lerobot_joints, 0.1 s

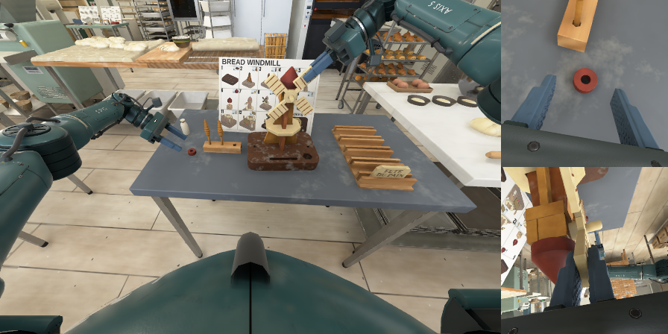R joints 105 29 -91 46 -43 89 111, 603 -155 295, 0 70 -72, -100 -1 0, 10. L joints 83 29 -102 23 -34 86 -103, 622 267 54, 1 -71 -71, -100 0 -2, 60. Torso joints 379. Base. Head 0 46. Camera 110 0 448, 69 0 -72, 0 -100 0
{"right_j1.pos": 105.5, "right_j2.pos": 29.4, "right_j3.pos": -90.9, "right_j4.pos": 45.5, "right_j5.pos": -43.1, "right_j6.pos": 89.2, "right_j7.pos": 111.4, "right_grip.pos": 9, "left_j1.pos": 83.2, "left_j2.pos": 29.0, "left_j3.pos": -101.8, "left_j4.pos": 23.3, "left_j5.pos": -33.6, "left_j6.pos": 85.5, "left_j7.pos": -103.0, "left_grip.pos": 54, "t1.pos": 379.5, "forward.pos": 0.0, "left.pos": 0.0, "turn_left.pos": 0.0, "pan.pos": 0.0, "tilt.pos": 46.0}

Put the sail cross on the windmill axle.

{"right_j1.pos": 105.4, "right_j2.pos": 29.5, "right_j3.pos": -90.9, "right_j4.pos": 45.6, "right_j5.pos": -43.0, "right_j6.pos": 89.1, "right_j7.pos": 111.5, "right_grip.pos": 0, "left_j1.pos": 83.1, "left_j2.pos": 29.0, "left_j3.pos": -101.7, "left_j4.pos": 23.2, "left_j5.pos": -33.6, "left_j6.pos": 85.6, "left_j7.pos": -103.1, "left_grip.pos": 54, "t1.pos": 379.5, "forward.pos": 0.1, "left.pos": -0.2, "turn_left.pos": 0.0, "pan.pos": -0.1, "tilt.pos": 45.9}
